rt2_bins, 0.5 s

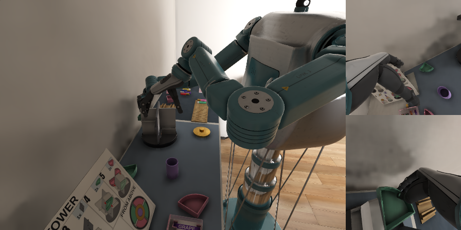R 577 -374 917, -3 4 -100, 55 -83 -5, 0, tips 15 39 124, 24 52 125, 6 53 125. L 469 61 1152, 0 0 -100, -100 0 0, 96, tips 15 12 123, 23 -106 124, 6 -106 125. Base. Camera 478 638 1465, -6 -87 -49, -100 8 -2

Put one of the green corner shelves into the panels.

0 110 148 114 131 129 144 254 128 128 128 128 128 128 128 128 128 128 128 128 128 128 128 0 128 128 128 128 128 128 128 128 128 128 128 128
